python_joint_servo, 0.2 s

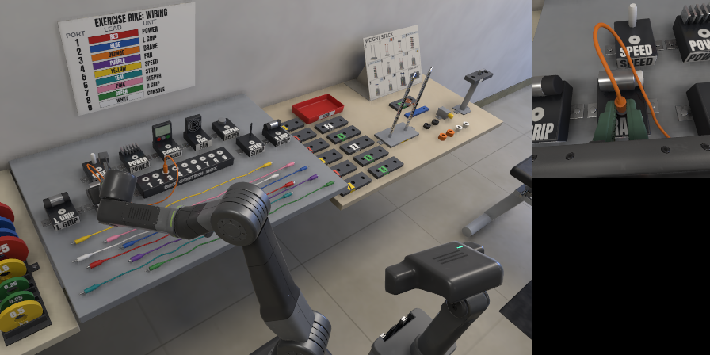R joints -33 35 72 -35 40 54, 704 254 49, 69 0 -73, 0 -100 0, 13. Torso joints 220. Base. Camera -215 483 974, 54 -50 -68, -60 -79 12
arm.servo_j([-0.574, 0.615, 1.254, -0.618, 0.697, 0.942])
arm.gripper.move(0.013)
torso.move(0.220)
base.move(0.000, 0.000, 0.000)

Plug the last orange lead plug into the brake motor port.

arm.servo_j([-0.575, 0.613, 1.253, -0.614, 0.700, 0.939])
arm.gripper.move(0.028)
base.move(0.000, 0.000, -0.001)
